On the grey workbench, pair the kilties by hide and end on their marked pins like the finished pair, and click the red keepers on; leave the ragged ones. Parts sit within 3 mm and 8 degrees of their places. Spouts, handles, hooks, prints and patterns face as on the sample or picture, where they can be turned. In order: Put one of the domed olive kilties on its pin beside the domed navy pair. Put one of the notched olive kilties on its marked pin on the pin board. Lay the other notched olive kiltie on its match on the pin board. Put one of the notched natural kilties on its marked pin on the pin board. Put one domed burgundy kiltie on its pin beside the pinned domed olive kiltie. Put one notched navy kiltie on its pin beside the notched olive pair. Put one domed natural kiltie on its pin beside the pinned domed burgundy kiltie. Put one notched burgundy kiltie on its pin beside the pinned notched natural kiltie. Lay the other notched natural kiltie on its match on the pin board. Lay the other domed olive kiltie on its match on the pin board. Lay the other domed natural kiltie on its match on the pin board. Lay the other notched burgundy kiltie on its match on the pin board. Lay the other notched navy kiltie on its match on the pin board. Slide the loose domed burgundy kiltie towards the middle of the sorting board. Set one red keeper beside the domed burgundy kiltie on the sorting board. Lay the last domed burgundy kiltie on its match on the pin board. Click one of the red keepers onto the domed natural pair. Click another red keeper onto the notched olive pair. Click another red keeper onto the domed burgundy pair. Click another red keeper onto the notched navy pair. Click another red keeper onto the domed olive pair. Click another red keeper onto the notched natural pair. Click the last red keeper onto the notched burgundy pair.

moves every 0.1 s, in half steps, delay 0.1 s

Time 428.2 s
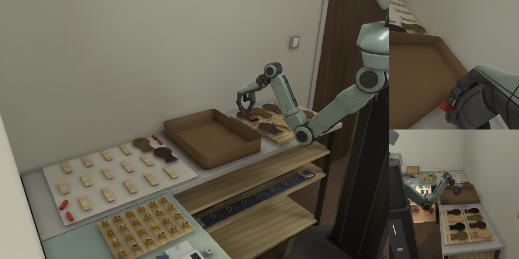C526 R567672660500600500416500554008t519542648i531569650m508570649r487551567e633681609

R568498576500514500500
R570500577500514500500
R571500576502514499500
R570500575502514499500
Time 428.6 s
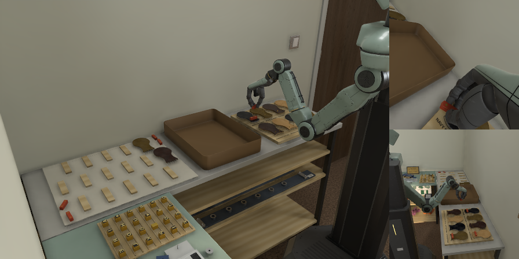C526 R584672680500600499423500564008t519542648i531569650m508570649r487551567e640680616

R570500577502514499500
R570500577502514499500
R570500575500514500500
R570498575500514500500
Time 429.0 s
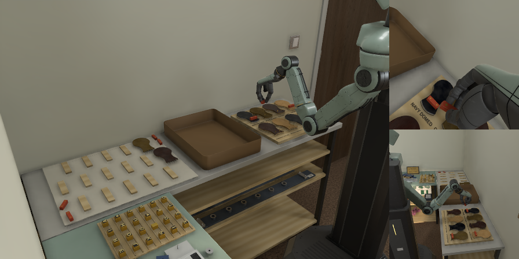C526 R599672697500600499431500572008t519542648i531569650m508570649r487551567e647677624

R570498575502514499500
R570500577502514499500
R568500576502514499500
R564498571503514500500
